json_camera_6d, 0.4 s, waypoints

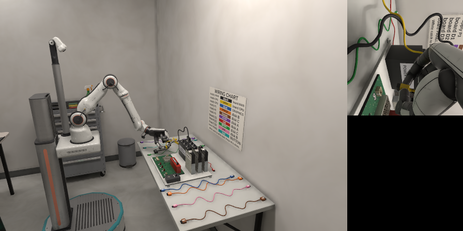R -53 253 1675, 42 77 -48, 90 -29 33, 0, tips 25 52 154, 26 80 157, 9 64 89, -15 60 80, -31 60 72. Base. Camera 814, -1 -96 -29
{"arm": {"position": [-0.053, 0.253, 1.675], "rotation": [-0.115, 0.566, 0.816, 0.900, -0.289, 0.327], "gripper": 0.000, "thumb": [0.025, 0.052, 0.154], "index": [0.026, 0.080, 0.157], "middle": [0.009, 0.064, 0.089], "ring": [-0.015, 0.060, 0.080], "little": [-0.031, 0.060, 0.072]}, "base": [0.000, 0.000, 0.000]}

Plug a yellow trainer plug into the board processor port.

{"arm": {"position": [-0.051, 0.286, 1.663], "rotation": [-0.122, 0.649, 0.751, 0.937, -0.176, 0.303], "gripper": 0.000, "thumb": [0.026, 0.066, 0.147], "index": [0.029, 0.064, 0.148], "middle": [0.009, 0.064, 0.089], "ring": [-0.015, 0.060, 0.081], "little": [-0.031, 0.060, 0.072]}, "base": [0.000, 0.000, 0.000]}
